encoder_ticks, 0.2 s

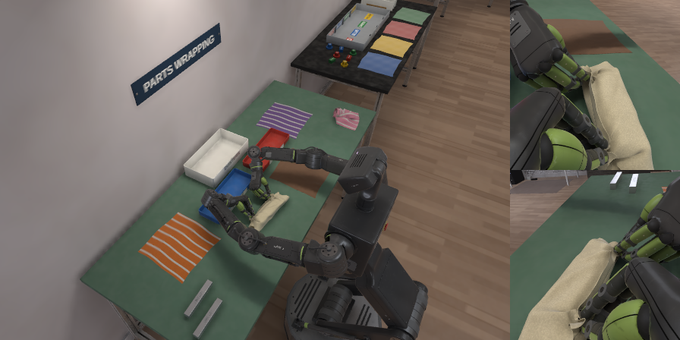R joints 70 17 -63 46 115 -104 -43, 467 -81 38, -68 0 -74, 0 100 0, 0, tips 14 37 124, 21 49 125, 5 45 124, -13 47 122, -28 49 109. L joints 72 9 -63 36 112 -105 -46, 479 51 40, -68 0 -73, 0 100 0, 0, tips 14 -38 125, 20 -50 126, 4 -49 127, -13 -47 122, -28 -49 109. Torso joints 342. Base. Camera -80 890 1407, 37 -58 -73, -85 -53 -1
2840,2237,1329,2574,3352,867,1557,0,14,37,124,21,49,125,5,45,124,-13,47,122,-28,49,109,2866,2150,1334,2453,3325,852,1529,0,14,-38,125,20,-50,126,4,-49,127,-13,-47,122,-28,-49,109,342,0,0,2048

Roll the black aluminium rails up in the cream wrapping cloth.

2840,2238,1329,2572,3352,865,1554,0,17,53,119,20,40,122,4,45,123,-13,49,122,-28,51,110,2867,2150,1335,2448,3324,850,1525,0,17,-57,118,20,-41,122,4,-45,123,-13,-49,122,-28,-51,110,342,0,0,2048
